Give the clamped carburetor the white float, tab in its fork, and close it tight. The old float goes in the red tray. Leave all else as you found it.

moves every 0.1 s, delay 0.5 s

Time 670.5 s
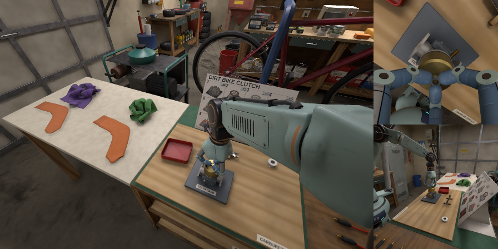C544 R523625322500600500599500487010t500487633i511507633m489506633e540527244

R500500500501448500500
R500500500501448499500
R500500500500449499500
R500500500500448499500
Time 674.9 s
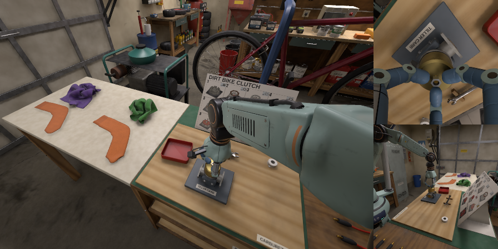C544 R523625322500600500522500597020t500482632i516509632m484509632e540527244

R500500500500555500500
R500500500500554500500
R500500500500550501500
R500500500500531501500
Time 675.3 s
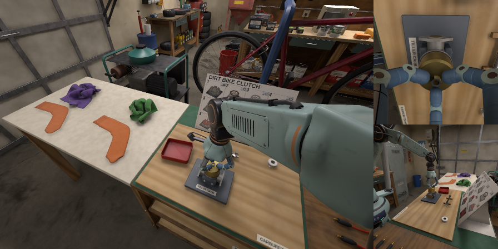C544 R523625322500600500581500558020t500482632i516509632m484509632e540527244

R500500500500512500500
hold
hold
R500500500500504500500t500505500i496497500m504497500
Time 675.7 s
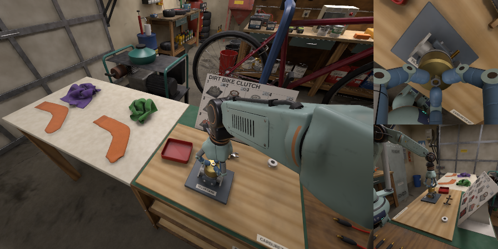C544 R523625322500600500596500472020t500482632i516509632m484509632e540527244

R500500500500507500500
Ri496498500m504498500
R500500500500497500500t500504500i496498500m504498500
R500500500500478500500t500499500i498499500m504498500
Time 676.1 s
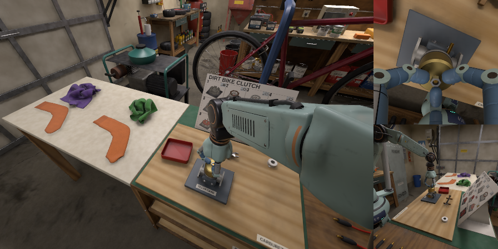C544 R523625322500600500584500446020t500482632i516509632m484509632e540527244

R500500500500459500500t500499500i499499499m501500499
R500500500500450500500t500502498i496498497m503498497
R500500500500449499500t500505497i494496495m505497495
R500500500500450499500t500505497i493495494m507497495
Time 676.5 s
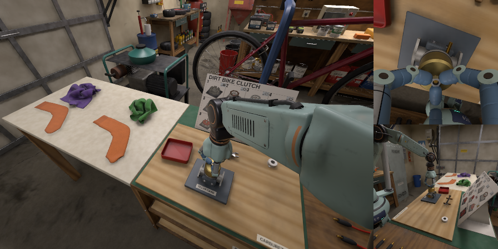C544 R523625322500600500581500441012t500486632i512507633m488507632e540527244

R500499500500448499500i494495495
R500499500500448500500
R500499500500449500500
R500499500500450499500
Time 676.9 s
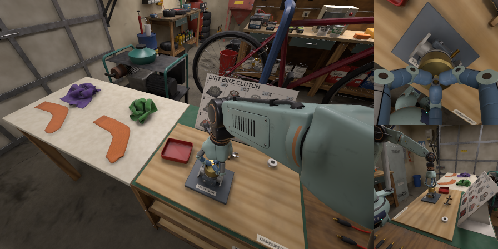C544 R523625322500600500599500488011t500486632i511507633m489506632e540527244

R500499500501448499500
R499499500500448500500
R500499499500448500500
R500500499500449499500
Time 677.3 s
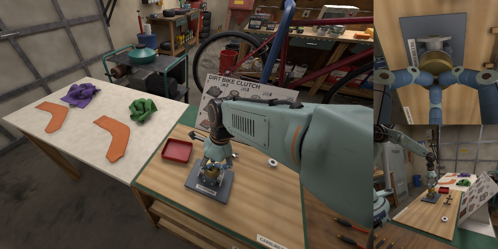C544 R523625322500600500580500560009t500488631i511506632m490506632e540527244

R500500499500450499500
R500500500500448499500
R500500500500448500500
R500500499500448500500
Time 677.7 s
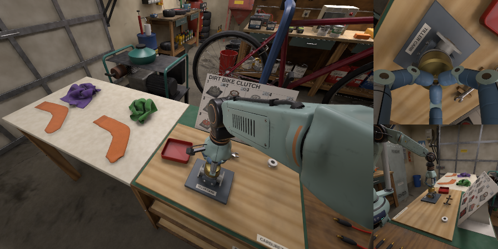C544 R523624322500600500516500599008t500488631i511506632m490506632e540527244

R500500499500449499500
R500500499501449499500
R500500499501448500500
R500500500500449500500
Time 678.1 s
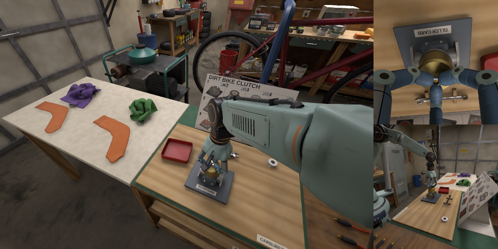C544 R523624322500600500444500583008t500488631i511506632m490506632e540527244

R500500500500449499500
R500500500500449499500
R500499499500449499500
R500499500501448499500
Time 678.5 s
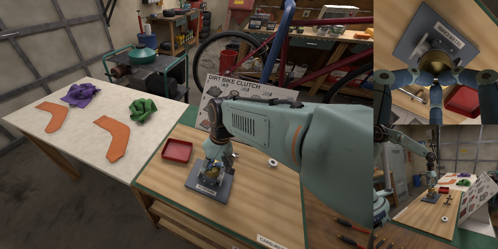C544 R523624322500600500402500520008t500488631i511506632m490506632e540526244

R500500500501449500500
R500500500500449500500i494497496m505496496
R500499500500453499500
R500496500500471499500
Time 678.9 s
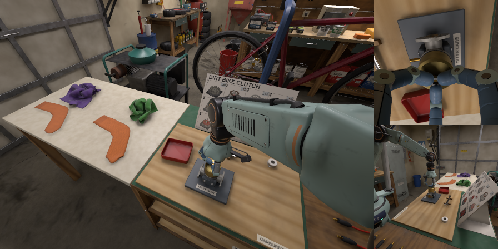C544 R523624322500600500415500447008t500488631i511506632m490506632e540527244

R500492500500489500500
R500489500
R500490500
R500494500
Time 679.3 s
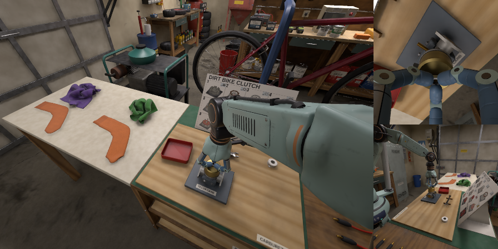C544 R523624322500600500477500403008t500488631i511505632m490506631e540527244

hold
R500500500
hold
R499499500
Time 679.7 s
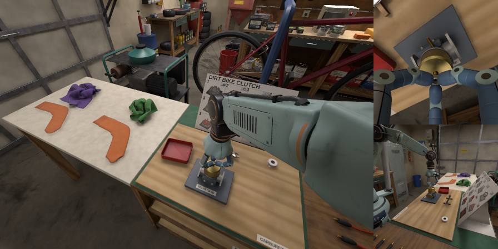C544 R523621322500600500503500400008t500488631i511505632m490506631e540526243

R495494500
R489490500
R475495500
R462505501
R455516501
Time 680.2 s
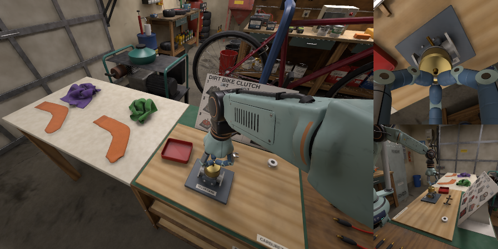C544 R523619322500600500503500400008t500488631i511505632m490506631e540526243

R454523501
R456529501
R458534501
R463537501
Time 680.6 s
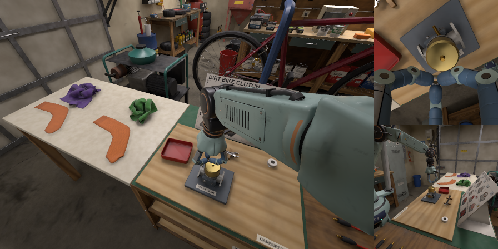C544 R515617322500600500503500400008t500488631i510505632m490506631e538526243

R468539501
R476540500
R485537500
R493528500
